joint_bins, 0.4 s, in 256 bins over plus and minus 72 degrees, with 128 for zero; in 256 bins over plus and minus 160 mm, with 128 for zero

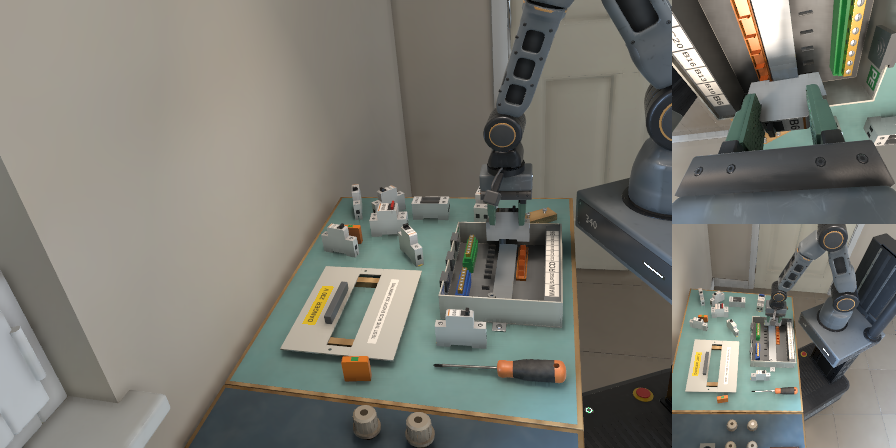R joints 34 21 141 -1 18 -94, 293 -160 93, -1 0 -100, 87 -49 -1, 44. Torso joints 547. Base. Camera 747 798 703, -10 -87 -49, -97 20 -16

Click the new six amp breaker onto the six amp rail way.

128 137 126 127 120 128 93 128 128 128 128
